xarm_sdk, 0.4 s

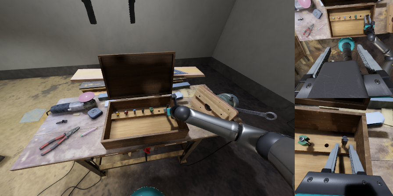R 495 -218 832, 71 -3 -70, -4 -100 0, 29. L 401 19 1317, 0 0 -100, 0 -100 0, 80. Camera 92 -13 1334, 73 -12 -68, -16 -99 0
right.set_servo_cartesian([495.2, -217.7, 832.5, 179.6, -45.4, -1.9])
right.set_gripper_position(303)
left.set_servo_cartesian([400.5, 19.0, 1317.4, -180.0, 0.0, 0.0])
left.set_gripper_position(850)

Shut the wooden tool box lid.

right.set_servo_cartesian([478.2, -216.7, 874.4, 179.7, -45.4, -1.9])
right.set_gripper_position(250)
left.set_servo_cartesian([400.4, 19.0, 1317.5, -180.0, 0.0, 0.0])
